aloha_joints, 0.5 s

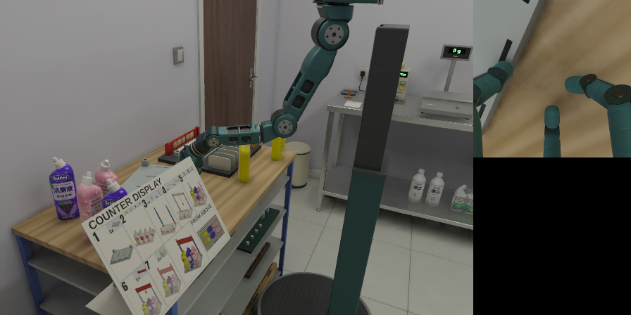R joints -26 17 69 -15 -36 -160, 543 199 32, 17 5 -98, -96 -24 -17, 55, tips 0 -57 157, 22 13 153, -22 13 152. Torso joints 838. Base. Camera -141 1268 718, 37 -84 -41, -91 -41 2
[-0.452, 0.291, 1.198, -0.267, -0.637, -2.786, 0.37, 0.000, -0.057, 0.157, 0.022, 0.013, 0.153, -0.022, 0.013, 0.152, 0.838, 0.000, 0.000, 0.000]

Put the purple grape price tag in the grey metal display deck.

[-0.493, 0.094, 1.451, -0.270, -0.753, -2.769, 0.20, 0.000, 0.004, 0.137, 0.022, 0.013, 0.152, -0.022, 0.012, 0.152, 0.838, 0.000, 0.000, 0.000]
